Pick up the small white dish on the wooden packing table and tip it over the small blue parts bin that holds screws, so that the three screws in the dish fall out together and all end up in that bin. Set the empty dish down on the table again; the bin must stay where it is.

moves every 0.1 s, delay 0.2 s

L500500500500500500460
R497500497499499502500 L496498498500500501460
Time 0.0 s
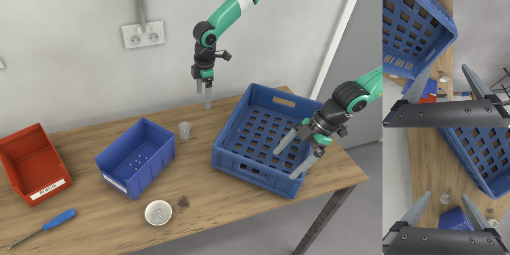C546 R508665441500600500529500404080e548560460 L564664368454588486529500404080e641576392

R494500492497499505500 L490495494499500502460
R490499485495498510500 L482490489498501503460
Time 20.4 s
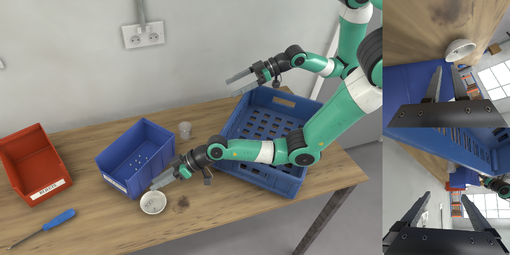C546 R532659451412544484511487401080e644648471 L466697370420559486494470405022e575649372

L500512497
hold
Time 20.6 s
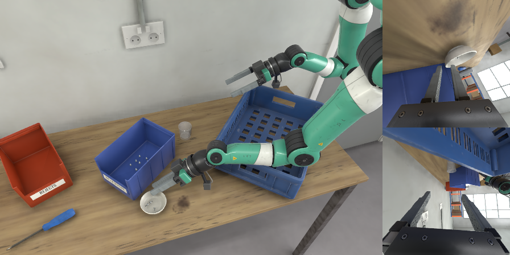C546 R532659451412544484511487401080e644648471 L466700369420559486494470405022e574649372

hold
L500500500500500500478
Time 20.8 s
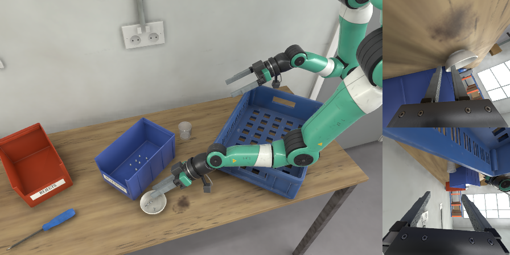C546 R532659451412544484511487401080e644648471 L466702368420559486494470405022e574648372

hold
hold
hold
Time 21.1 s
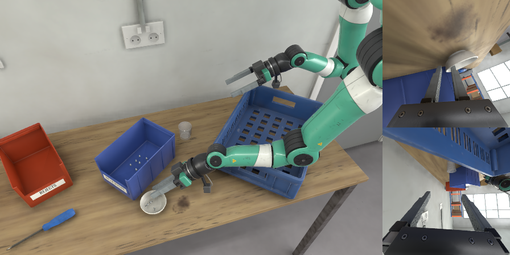C546 R532659451412544484511487401080e644648471 L466702369420559486494470405022e574648372

hold
hold
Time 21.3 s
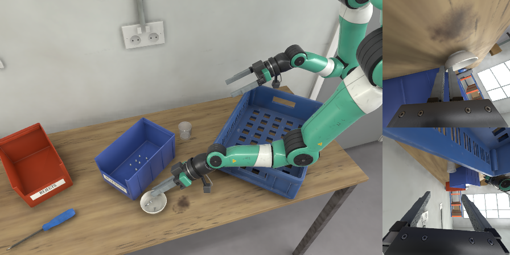C546 R532659451412544484511487401080e644648471 L466702368420559486494470405006e574648372

hold
hold
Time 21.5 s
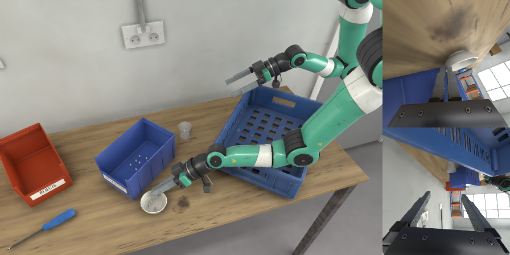C546 R532659451412544484511487401080e644648471 L466702368420559486494470405005e574648372

L500490500499499501500
L499479500
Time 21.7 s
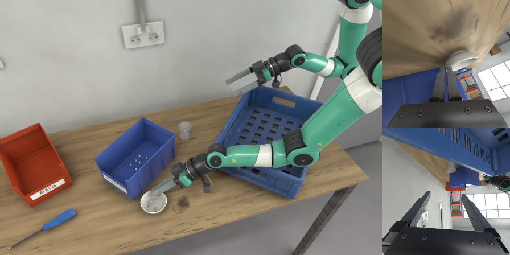C546 R532659451412544484511487401080e644648471 L466702368420559486494470405005e574648372

L498466500500498503500
L497458500501497505500
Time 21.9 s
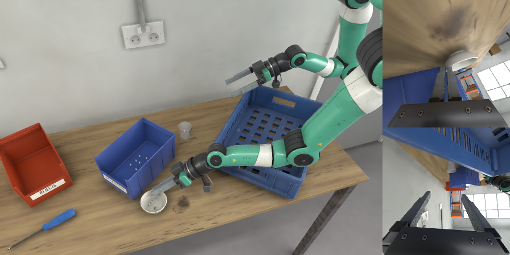C546 R532659451412544484511487401080e644648471 L466701368420558485495470405005e574648372

L497451499501496507500
L496448499501496508500
